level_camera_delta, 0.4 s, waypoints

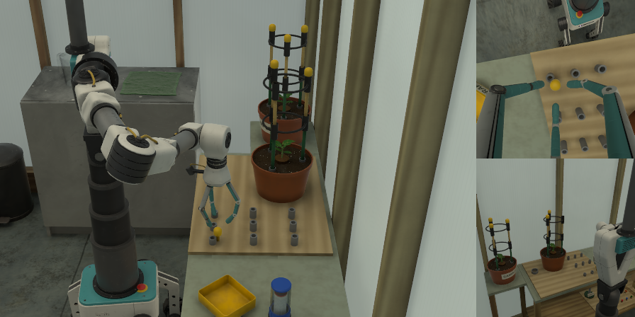R -59 1174 1545, -1 100 0, 65 0 76, 52, tips 0 -32 199, 28 16 199, -28 16 199. Base. Camera 2074, 0 52 85, 100 0 0

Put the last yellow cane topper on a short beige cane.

R500522500500500500491t500505500i496497500m503498500
